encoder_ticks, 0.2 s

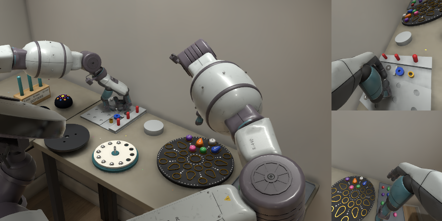R joints 145 28 -88 99 73 -86 72, 791 27 279, 0 0 -100, 100 0 0, 119, tips 21 -14 152, 30 130 154, 6 130 155. L joints -23 105 45 86 114 -45 -28, 750 584 8, -6 4 -100, -89 46 7, 1, tips 24 -42 133, 27 -73 135, 9 -54 93. Torso joints 281. Camera 20 -719 962, 51 67 -54, 80 -60 2
3696,2362,1047,3176,2879,1067,2866,119,21,-14,152,30,130,154,6,130,155,1785,3245,2559,3029,3346,1534,1729,1,24,-42,133,27,-73,135,9,-54,93,281

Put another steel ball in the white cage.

3696,2361,1047,3175,2879,1067,2866,119,21,-14,152,30,130,154,6,130,155,1785,3245,2558,3028,3345,1534,1729,0,24,-44,132,27,-72,135,9,-54,89,281
